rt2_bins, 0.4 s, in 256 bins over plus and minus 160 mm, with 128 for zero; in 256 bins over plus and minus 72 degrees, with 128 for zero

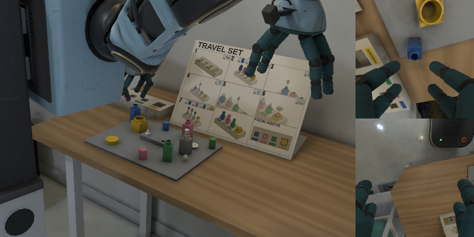R 259 -397 1137, 0 0 -100, 0 100 0, 112, tips 19 -66 131, 19 66 131, -19 66 131, -19 -66 131. L 439 261 865, 2 20 -98, -99 10 0, 38, tips 19 27 131, 19 -27 131, -19 -27 131, -19 27 131. Base. Camera -348 -750 1350, 64 65 -41, 73 -68 6

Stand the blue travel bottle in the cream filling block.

0 128 128 128 128 128 128 0 128 128 128 128 128 128 128 128 128 128 128 128 128 129 112 128 128 128 168 128 128 128 128 128 128 128 128 128 128 128 128 128 128 128
